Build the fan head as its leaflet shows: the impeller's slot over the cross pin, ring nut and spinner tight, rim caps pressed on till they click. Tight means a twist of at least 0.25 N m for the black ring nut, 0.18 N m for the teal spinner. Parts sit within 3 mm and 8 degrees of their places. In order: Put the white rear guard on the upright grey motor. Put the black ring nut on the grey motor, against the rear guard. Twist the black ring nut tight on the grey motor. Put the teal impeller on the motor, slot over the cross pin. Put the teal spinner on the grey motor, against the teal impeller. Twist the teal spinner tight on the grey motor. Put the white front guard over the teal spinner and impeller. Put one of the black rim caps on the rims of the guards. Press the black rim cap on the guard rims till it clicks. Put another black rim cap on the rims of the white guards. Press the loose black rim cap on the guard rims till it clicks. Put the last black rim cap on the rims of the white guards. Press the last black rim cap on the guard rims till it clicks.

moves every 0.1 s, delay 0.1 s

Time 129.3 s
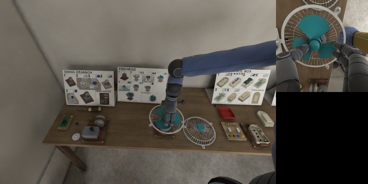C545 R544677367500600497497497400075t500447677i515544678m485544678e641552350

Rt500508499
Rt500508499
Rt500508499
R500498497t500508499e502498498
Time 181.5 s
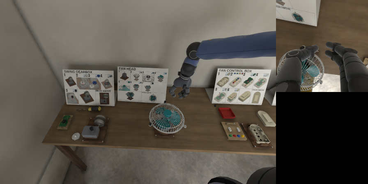C545 R571669410499599515600502497021t500477677i515521678m485521678e652539341

R546500507512538504500e529513468
R546501507511538505500e526511469
R547501507510537506500
R548502508510537507500
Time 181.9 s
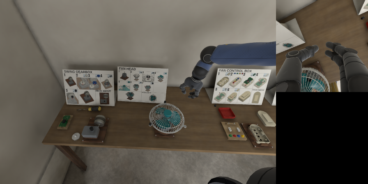C545 R590669414505596529583512446021t500478677i515521678m485521678e664543327

R548503508509537508500
R547504508507537509500
R547506508505537510500e511508484
R547507508504537511500e509506485
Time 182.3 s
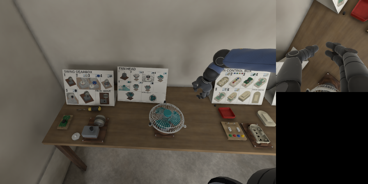C545 R611671418512593535542528413021t500478677i515521678m485521678e671548317

R547509508503537511500e506505490
R547510508501537512500
R546511509499536512500
R545514508498536512500
